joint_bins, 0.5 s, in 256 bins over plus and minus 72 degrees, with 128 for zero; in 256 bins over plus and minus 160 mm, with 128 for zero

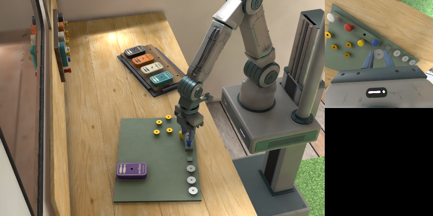R joints -15 16 12 123 -6 40 8, 430 172 107, 0 0 -100, -40 92 0, 29. Torso joints 488. Base. Camera 767 1180 1174, -17 -73 -66, -97 24 -1

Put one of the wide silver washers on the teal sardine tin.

153 119 120 140 134 126 95 65 128 128 128 128
